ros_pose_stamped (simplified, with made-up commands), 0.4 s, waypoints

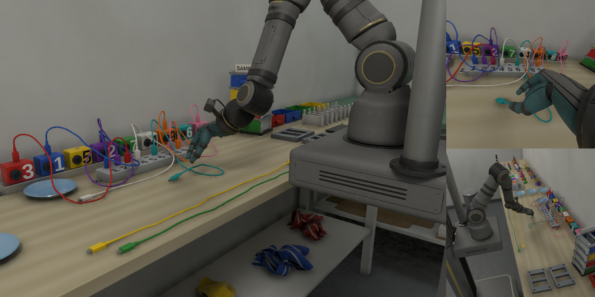R 424 211 59, 29 48 -83, 85 -53 0, 11, tips 13 23 105, 13 56 106, 5 37 62. Base. Camera -209 860 326, 61 -74 -26, -77 -64 0
pose: {position: {x: 0.4238, y: 0.2110, z: 0.0587}, orientation: {x: -0.836, y: -0.465, z: -0.255, w: 0.142}}
gripper: {position: 0.0109}
thumb: {thumb_x: 0.0129, thumb_y: 0.0229, thumb_z: 0.1046}
index: {index_x: 0.0132, index_y: 0.0561, index_z: 0.1056}
middle: {middle_x: 0.0054, middle_y: 0.0367, middle_z: 0.0625}
base: {forward: 0.0000, left: 0.0000, turn_left: 0.000}

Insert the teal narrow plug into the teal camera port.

pose: {position: {x: 0.4241, y: 0.2362, z: 0.0402}, orientation: {x: -0.810, y: -0.407, z: -0.378, w: 0.190}}
gripper: {position: 0.0114}
thumb: {thumb_x: 0.0127, thumb_y: 0.0232, thumb_z: 0.1047}
index: {index_x: 0.0128, index_y: 0.0558, index_z: 0.1057}
middle: {middle_x: 0.0054, middle_y: 0.0367, middle_z: 0.0626}
base: {forward: -0.0001, left: 0.0000, turn_left: 0.000}
